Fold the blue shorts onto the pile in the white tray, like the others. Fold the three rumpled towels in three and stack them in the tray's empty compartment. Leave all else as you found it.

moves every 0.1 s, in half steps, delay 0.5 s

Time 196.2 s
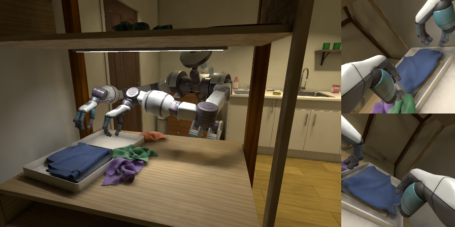C516 R367600532490597477459475412032t522532653i529583654m506584654e392577679 L418600508493598480567519572031t522468653i530416654m506416654e548572501

R503490503
R500500500 L500500500
hold
hold
B496497503
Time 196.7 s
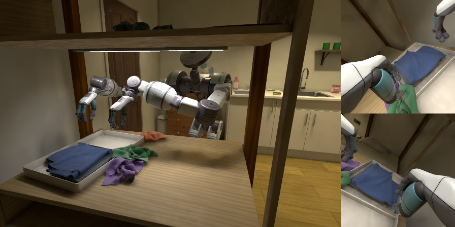C516 R370589538496600491458490410032t522532653i529583654m506584654e391572675 L427589510499600499557501582031t522468653i530416654m506416654e548570500

B490491509
B483485517
L498496507500500500500 B477478523
B471473528
B466469532
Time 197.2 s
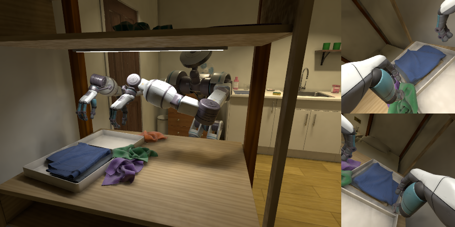C516 R370588538497600492459491409032t522532653i529583654m506584654e391572675 L427589510500600500557500582031t522468653i530416654m506416654e548569500

B462465536
B460463538
B460462539
B460462539
B461463538
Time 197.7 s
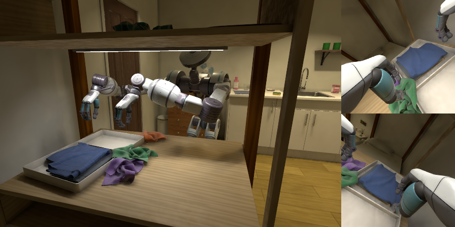C516 R377588539497600492466491406032t522532653i529583654m506584654e386572677 L435588515500600500550500586031t522468653i530416654m506416654e558569517

B464466535
B468470531
B472475527
B478480521
B485486515
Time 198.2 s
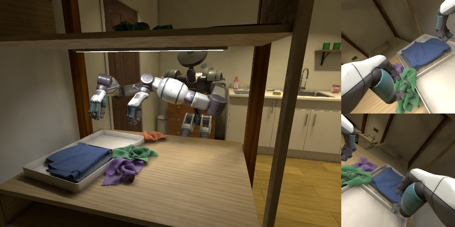C516 R388588542498600491479491403032t522532653i529583654m506584654e378572680 L450588526500600500538500593031t522468653i530416654m506416654e571569545

B492492508
hold
hold
hold
hold
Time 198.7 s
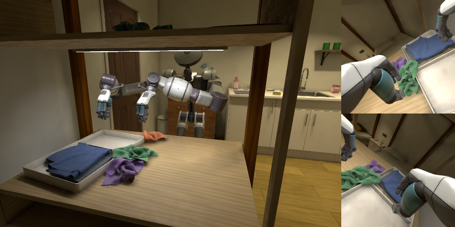C516 R396588545499600491489491401032t522532653i529583654m506584654e373572681 L459588536500600500529500596031t522468653i530416654m506416654e577569564

hold
hold
hold
hold
R534512510503492500500t500498500i500503500m500502500 L530518489500512500500t500502500i500498500m500498500
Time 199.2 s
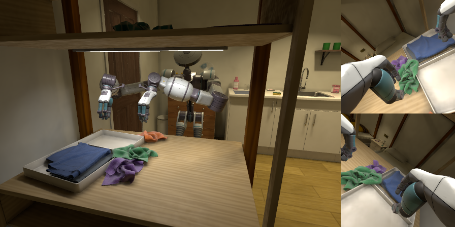C516 R397588544499600491490491401032t522532653i529583654m506584654e373572681 L459589536500600500528500596031t522468653i530416654m506416654e577569565

R568524521506484500500t500497500m500503500 L562534478500522500500t500503500i500497500m500497500
R588532525507480502500 L581544469500528500500
R587530523507480502500t500499500 L579542471501528501500e603526506
R582530525506480500500 L576542471501528501500
R581530526507480499500 L573542473501528501500
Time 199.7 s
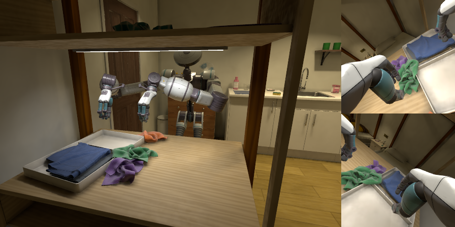C516 R396588545499600491490491401032t522532653i529583654m506584654e373572681 L459588536500600500528500596031t522468653i530416654m506416654e577569565

R582532527507480499500 L575542475501528499500
R578530523507482499500e505508487 L572540475500526500500
R549518515 L546524482501518501500
R518504505501496499500 L517510495
hold
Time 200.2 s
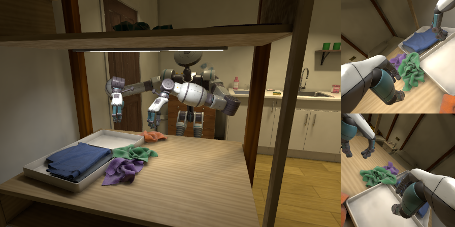C516 R419596552499600496508496400037t522529653i529586654m506587654e374576680 L479600529500600500551500586037t521471653i530414655m506413654e605578567

hold
L499500499
R501500499
hold
R501500499
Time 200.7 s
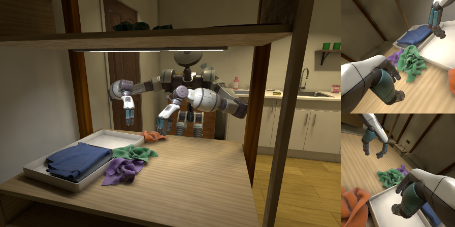C516 R432601556499600500518500402037t522529653i529586654m506587654e374577678 L491606525499600500564500577037t521471653i530414655m506413654e617581570

hold
hold
hold
hold
Le497512503
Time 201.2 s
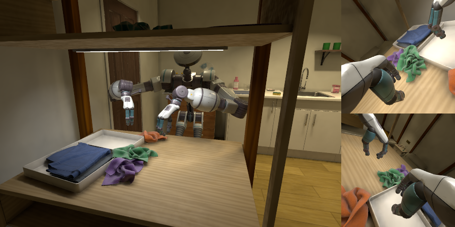C516 R432601556500600500518500402037t522529653i529586654m506587654e374577678 L491606525500600500564500577037t521471653i530414655m506413654e617581570

Le486538508
Le475560512
Le468568516
L500502500e464566517
Le462564518
